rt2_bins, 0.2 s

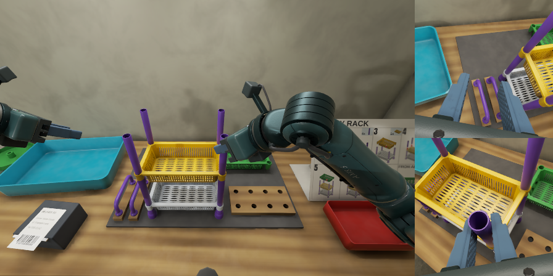R 444 -38 1088, 55 49 -68, 66 -75 1, 19. L 475 343 1109, 67 -31 -68, -42 -91 0, 37. Base. Head 0 36. Camera 115 0 1353, 81 0 -59, 0 -100 0

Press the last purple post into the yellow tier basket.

0 128 128 125 128 129 128 232 128 128 128 128 128 128 170 128 128 128 128 128
